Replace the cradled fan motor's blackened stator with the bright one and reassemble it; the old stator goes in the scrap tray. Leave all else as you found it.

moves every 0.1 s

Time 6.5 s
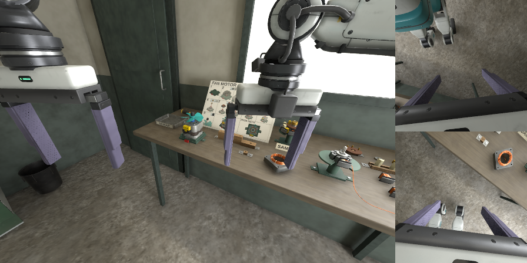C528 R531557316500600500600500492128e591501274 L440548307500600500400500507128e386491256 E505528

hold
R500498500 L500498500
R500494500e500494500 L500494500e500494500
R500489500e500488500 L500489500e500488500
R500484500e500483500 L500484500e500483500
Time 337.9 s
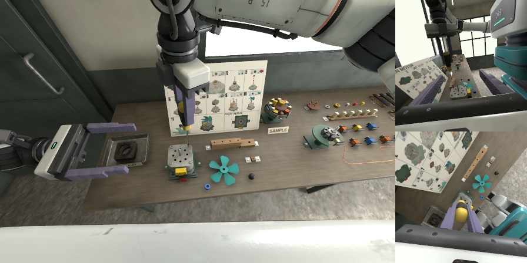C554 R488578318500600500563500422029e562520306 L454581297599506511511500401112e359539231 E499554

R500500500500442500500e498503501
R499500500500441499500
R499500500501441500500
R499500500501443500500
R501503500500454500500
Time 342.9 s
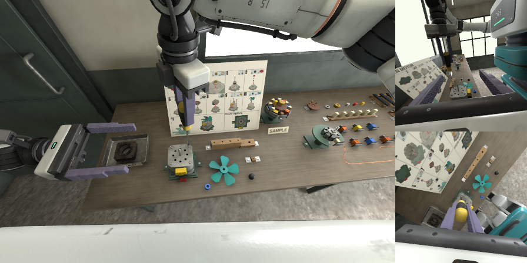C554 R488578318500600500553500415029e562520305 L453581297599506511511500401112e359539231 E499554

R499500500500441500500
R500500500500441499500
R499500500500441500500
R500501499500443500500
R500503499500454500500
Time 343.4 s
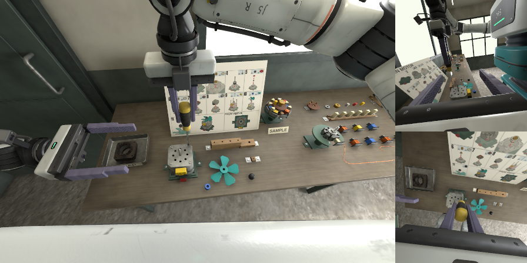C554 R488578318500600500599500511029e561524306 L454581297599506511511500401112e359539231 E499554

R500505500500471500500
R499504500500506500500
R500503501500540500500
R500503501500555500500
R500503501500558501500
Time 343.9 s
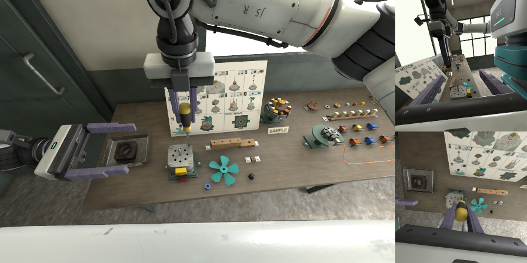C554 R488579318500600500600500496029e561524306 L453581297599506511511500401112e359539231 E499554

R500503500500558501500e503494499
R500503500501558501500
R500503500501559500500
R500503501500559501500
R500503501500559501500
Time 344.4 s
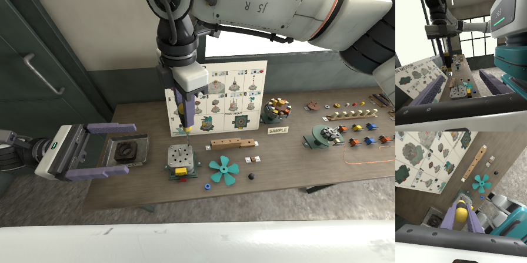C554 R488579318501600500543500410029e562521306 L454581297599506511511500401112e359539231 E499554

R500503500500558501500
R500503500501558500500
R500503500501559500500
R500503500501559501500e503490497
R500503500501558501500
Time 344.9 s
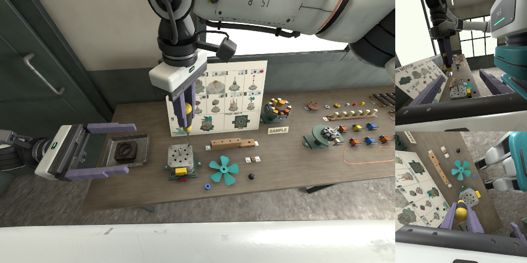C554 R488579317500600500440500420029e562516305 L453581297599506511511500401112e359539231 E499554

R499503501500558500500
R499503501500559500500
R499503500501559500500
R499503500501558500500
R500503501501558500500
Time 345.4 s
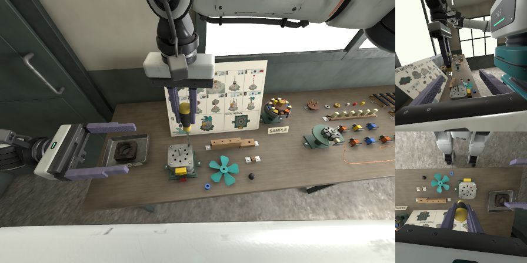C554 R488579317500600500401500516029e562512303 L453581297599506511511500401112e359539231 E499554

R500503501500559500500
R500503501500559500500
R499503501501555500500
R500503500501534500500
R500503501500513500500
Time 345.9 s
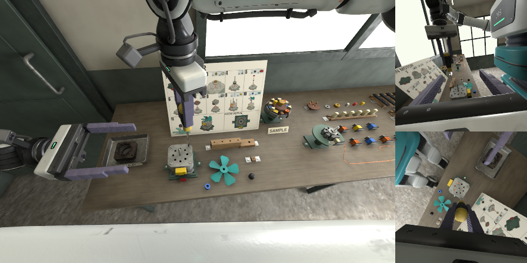C554 R488579317500600500455500589029e561507302 L453581297599506511511500401112e359539231 E499554

R500503501500503500500
hold
hold
R500500501500496500500
R500498501500488500500
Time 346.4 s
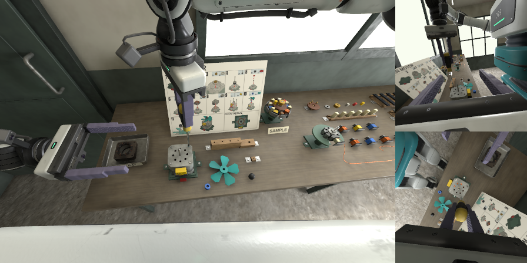C554 R488579317500600500454500589029e561507302 L454581297599506511511500401112e359539231 E499554

R500497500500469500500
R501498500501451500500
R501499500501443500500
R501500500500442500500
R500500500500442500500e502509503
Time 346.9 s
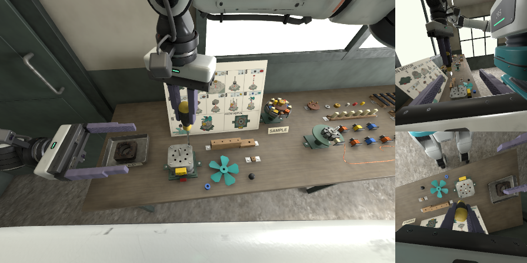C554 R488578317500600501402500522029e562511303 L453581297599506511511500401112e359539231 E499554

R500500500500441500500
R501500501500441500500
R500500501500442500500
R500500501500442500500
R500500500500441500500
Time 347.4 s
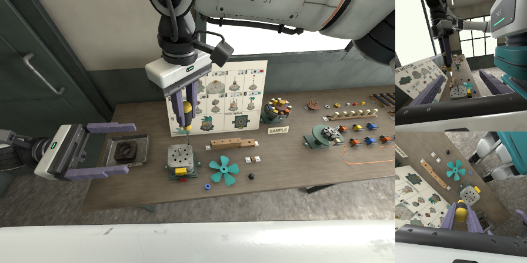C554 R488578318500600500438500422029e562517305 L453581297599506511511500401112e359539231 E499554

R500500500500441499500
R500500500500441500500
R500500500500441500500
R500500501500441500500e499504501
R499500500500442499500
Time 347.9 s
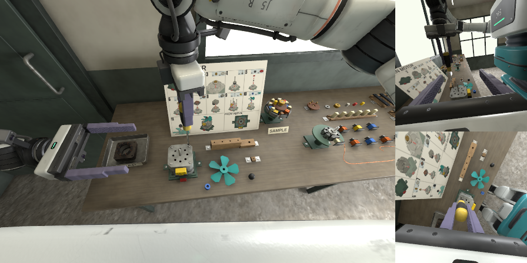C554 R488578318500600500544500410029e562521306 L453581297599506511511500401112e359539231 E499554

R499500500500442500500
R499500500500441500500
R500500500500441500500
R500500500500441500500
R499500500500443500500
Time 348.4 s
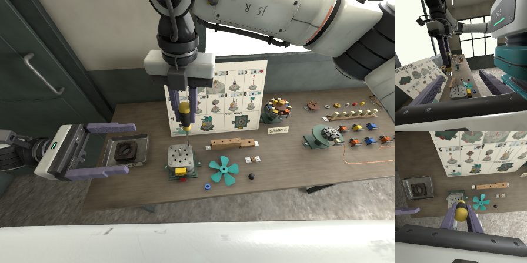C554 R488578318500600500600500500029e561524306 L453581297599506511511500401112e359539231 E499554

R499503500501454500500
R500505500501471500500
R500505500500506500500
R500503501500540500500
R500503501500555500500
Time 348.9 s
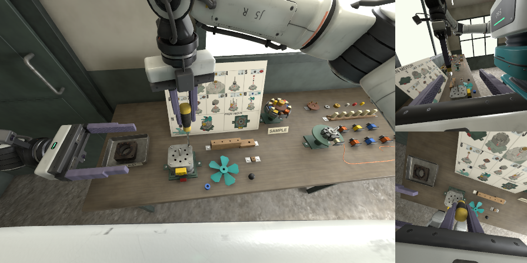C554 R488579318500600500598500518029e561525307 L453581297599506511511500401112e359539231 E499554

R500503500501558500500
R500504500501558501500
R500504501500558501500e503495499
R500504501500559501500e504492498
R500503500501559501500e503495499
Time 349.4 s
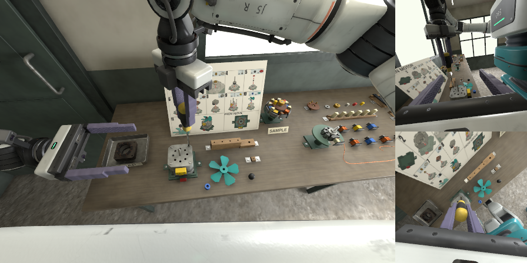C554 R488579318501600500561499421029e561521306 L453581297599506511511500401112e359539231 E499554

R500504500501558501500
R500504501500558501500
R500504501500559501500
R500503500501559501500
R499504500501559500500e501492498
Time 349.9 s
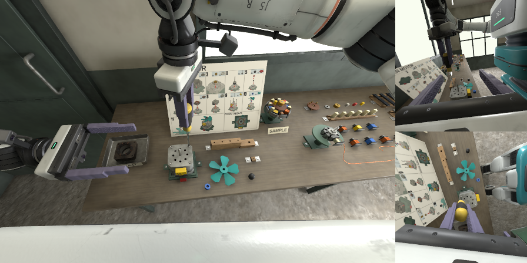C554 R488579318500600500458500409029e562519305 L453581297599506511511500401112e359539231 E499554

R499504501501558500500e501489497
R499504501501558500500
R500504501501559501500
R500504501501559501500
R500504501501558500500
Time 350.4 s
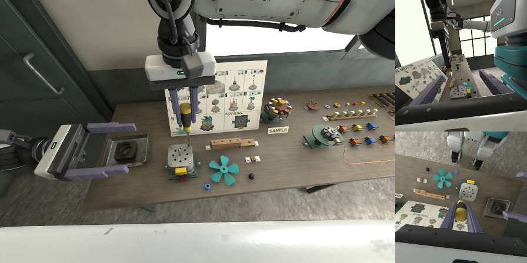C554 R488579317500600500400500495029e562514304 L453581297599506511511500401112e359539231 E499554

R499504501501558500500
R499504501501559500500
R499504501501559500500
R500504501500555500500
R500504501500534500500
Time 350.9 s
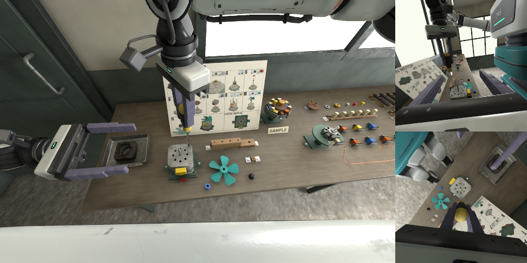C554 R488579317500600500448500585029e561509303 L453581297599506511511500401112e359539231 E499554

R500503501500512500500
hold
hold
R500500500501496500500
R500498500501488500500
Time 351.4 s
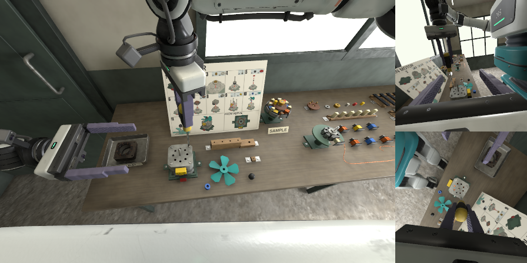C554 R488579317500600500455500589029e561508302 L453581297599506511511500401112e359539231 E499554

R501497500500470500500
R501498500500452501500
R501499500500443501500
R501500500500441500500
R500500500500441500500
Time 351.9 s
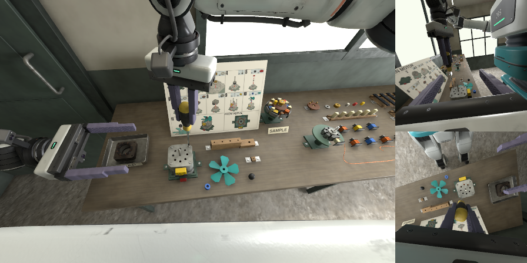C554 R488578317500600500402500522029e562513304 L453581297599506511511500401112e359539231 E499554

R500500500501442500500
R500500501501442500500
R500500501500441500500
R500500500500441500500
R500500500500441499500
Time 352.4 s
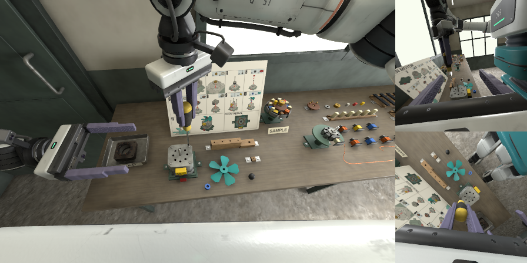C554 R488578318500600500430500429029e562518305 L453581297599506511511500401112e359539231 E499554

R500500500500442499500
R500500501500442500500
R500500501500441500500e500504501
R500500500500441500500
R499500500500441500500
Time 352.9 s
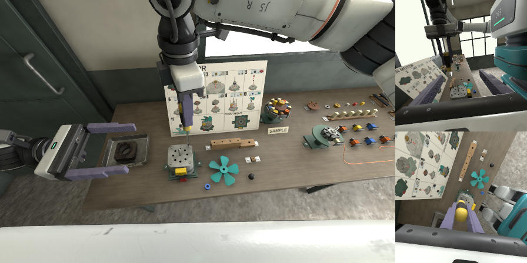C554 R488579318500600500544500410029e562522306 L453581297599506511511500401112e359539231 E499554

R500500500500441500500
R500500500500442500500
R499500500500442500500
R499499500500441499500
R500500500501443499500
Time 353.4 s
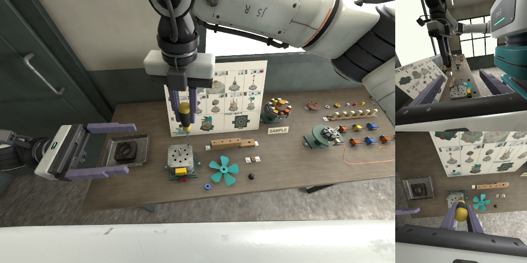C554 R488578318500600500600500500029e561525306 L453581297599506511511500401112e359539231 E499554

R500503500500453500500
R500506499500470500500
R499504500500507500500
R500503500500540500500
R500504501500555501500
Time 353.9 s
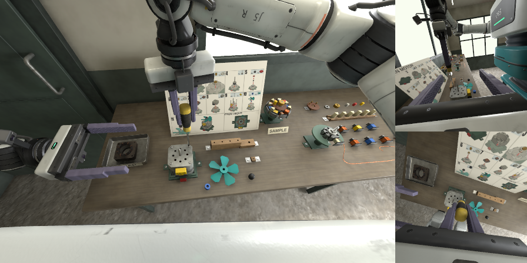C554 R488579318500600500598499518029e561526307 L453581297599506511511500401112e359539231 E499554

R500504501500558501500
R500504501500558501500
R500504500500558501500e503494499
R500504500500559501500
R500504500500559501500
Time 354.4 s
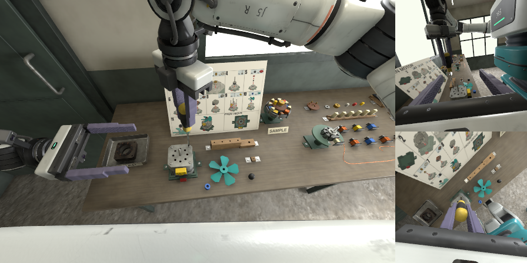C554 R488579318500600500561500421029e561523306 L453581297599506511511500401112e359539231 E499554

R500504500500558500500
R499503500500558500500
R500504500501559501500
R500504500501559501500
R500504500500558501500
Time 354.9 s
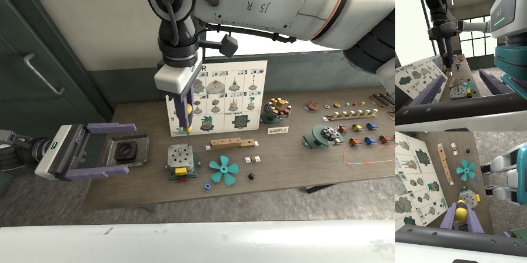C554 R488579318500600500458500409029e562520306 L453581297599506511511500401112e359539231 E499554

R499503501500558500500
R499504500500559500500
R499504500501559500500
R499504500501558500500e501490497
R499504501500558500500
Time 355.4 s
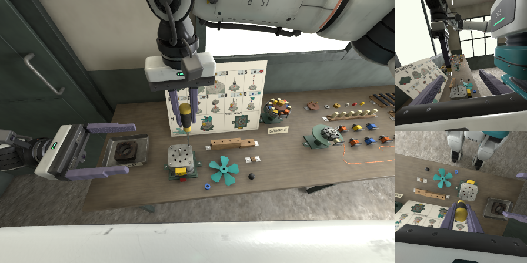C554 R488579317500600500400500495029e562515305 L453581297599506511511500401112e359539231 E499554

R499504501500559500500
R500504500501559500500
R500504500501558500500
R500504501500554500500
R500504501500535500500
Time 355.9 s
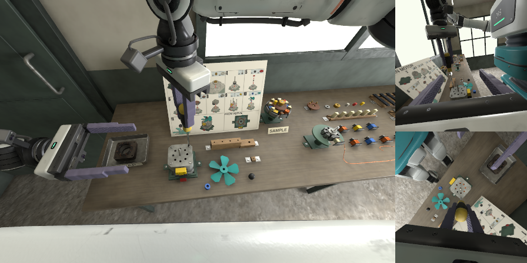C554 R488579317500600500439500579029e561511303 L453581297599506511511500401112e359539231 E499554

hold
hold
hold
R500500501500496500500
R500498501500488500500
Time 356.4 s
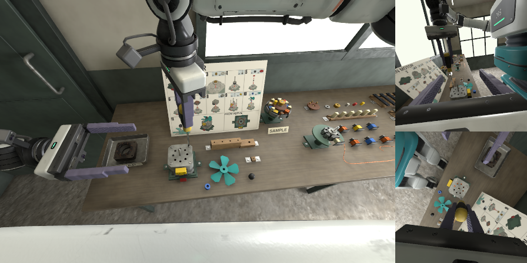C554 R488579317500600500455500589029e561510303 L453581297599506511511500401112e359539231 E499554

R500497500500470500500
R501498500501452500500
R501499500501443500500
R500500500500441500500
R500500501500441500500
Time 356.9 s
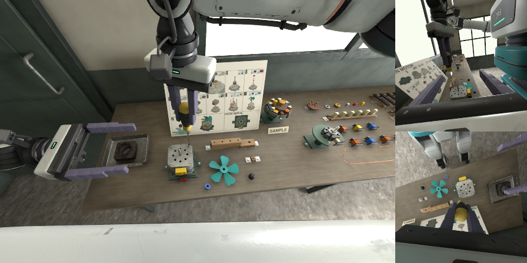C554 R488578317500600501402500522029e562514304 L453581297599506511511500401112e359539231 E499554

R501500500500442500500
R501500500500442500500
R500500500500441500500
R500500501500441500500
R500500500500441500500
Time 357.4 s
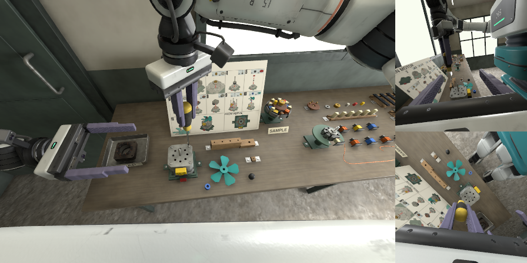C554 R488578318500600500438500422029e562519305 L453581297599506511511500401112e359539231 E499554

R500500500500441499500
R499500501500441500500
R499500501500442500500
R500500501500442500500
R500500500500441500500
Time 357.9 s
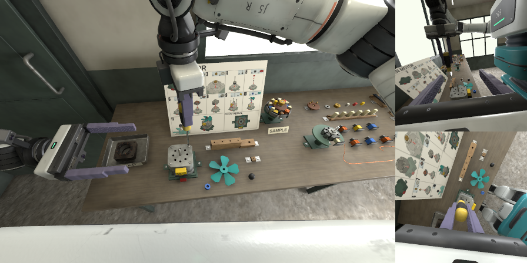C554 R488578318500600500543500410029e561523306 L453581297599506511511500401112e359539231 E499554

R500500499500441500500
R499500500500441500500
R499500500500441500500
R499500500500442500500
R500500500501444500500
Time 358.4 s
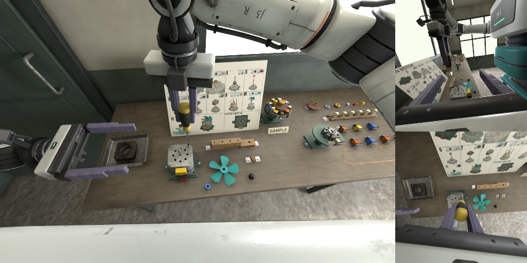C554 R488579318500600500600500500029e561526307 L454581297599506511511500401112e359539231 E499554

R500503500501453500500
R500505500500470500500
R499505500500506500500
R500504500500540500500e503494499
R500504500500555500500e503494499
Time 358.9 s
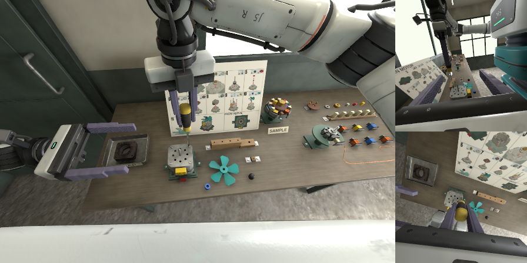C554 R488579318500600500598500518029e561526307 L453581297599506511511500401112e359539231 E499554

R500504501500558501500
R500504501500559501500
R500504500500559501500
R500504500500558501500
R500504500500558501500
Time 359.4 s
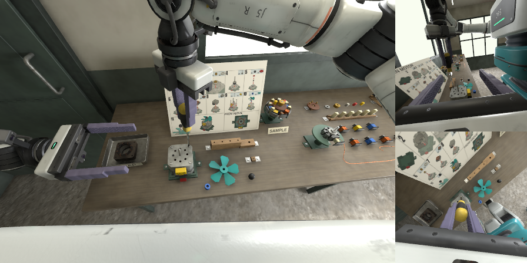C554 R488579318500600500562500421029e561523306 L453581297599506511511500401112e359539231 E499554

R500504500500559501500
R500504500500559501500
R499504500500558501500
R499504500500558500500
R499504500500559500500
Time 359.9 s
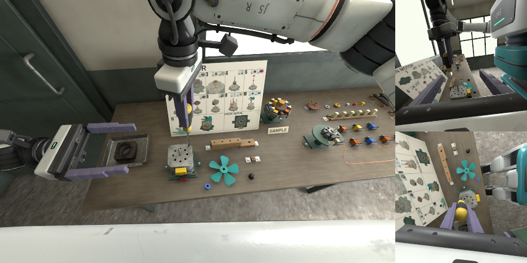C554 R488579318500600500459500409029e562521306 L453581297599506511511500401112e359539231 E499554

R499504500501559501500
R500504500501558501500
R499504501500558501500
R499504501500559500500
R499504501501559500500
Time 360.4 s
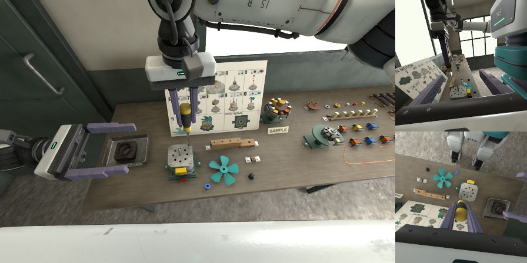C554 R488579317500600500400500495029e562517305 L453581297599506511511500401112e359539231 E499554

R499504500501558500500e501490497
R500504501501558501500
R500504501500559500500
R499504501500555500500
R499504501500534500500
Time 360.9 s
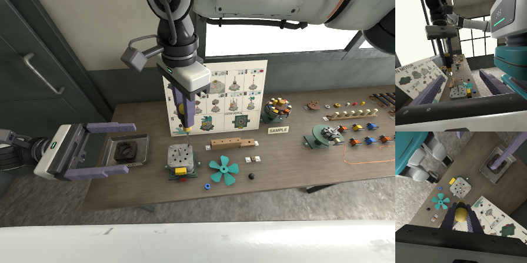C554 R488579317500600500447500585029e561512304 L453581297599506511511500401112e359539231 E499554

R500503501500513500500
hold
hold
R500500500501496500500
R500498500501488500500
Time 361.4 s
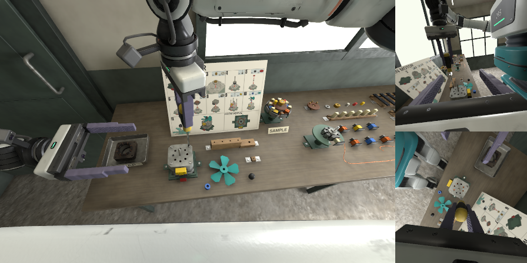C554 R488579317500600500456500590029e561511303 L453581297599506511511500401112e359539231 E499554

R500497500500469500500
R501498500500451500500
R501499500500443500500
R501500500500442500500
R500500500500442500500
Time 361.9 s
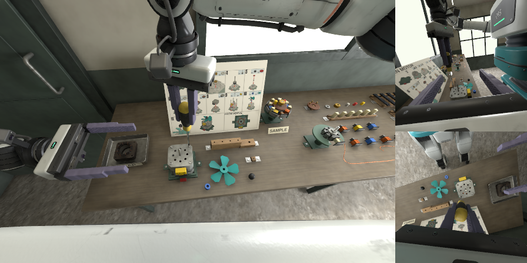C554 R488578317500600500402500522029e562515304 L453581297599506511511500401112e359539231 E499554

R500500501500441500500
R500500500500441500500
R500500500500441500500
R501500500500441500500
R500500501500442500500
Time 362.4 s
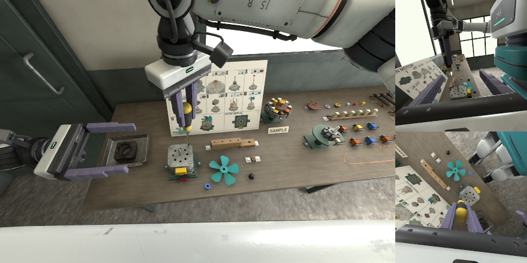C554 R488579317500600500438500422029e562520306 L453581297599506511511500401112e359539231 E499554

R500500501500442500500
R500500500500441500500
R500499500500441500500
R500500501500441500500
R499500501500441500500
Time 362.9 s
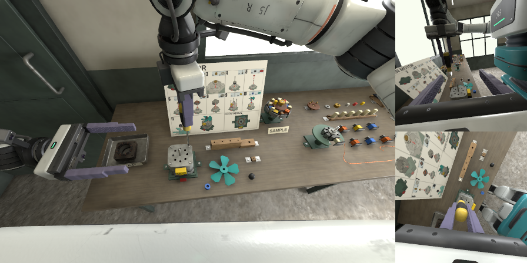C554 R488578318500600500533500406029e562524306 L453581297599506511511500401112e359539231 E499554

R499500500500441500500
R499500500500442499500
R500500500500442499500
R500500499500441500500
R499500499500443500500
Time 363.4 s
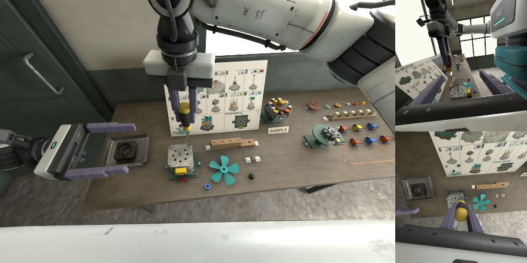C554 R488579318500600500600500500029e561526307 L454581297599506511511500401112e359539231 E499554

R499503500501454500500
R500506500500470500500
R500504500500506500500
R500503500500540500500
R500504500500555501500
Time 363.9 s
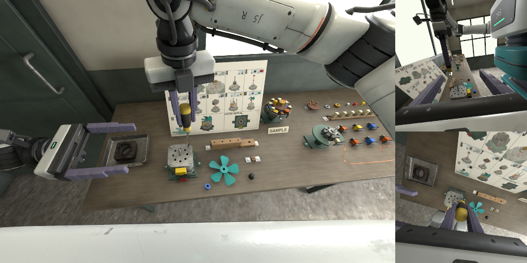C554 R488579318500600500598500518029e560527307 L453581297599506511511500401112e359539231 E499554

R500504500500558501500e505494499
R500504501500558501500e504494499
R500504501500558501500
R500504500500559501500
R500504500500559501500
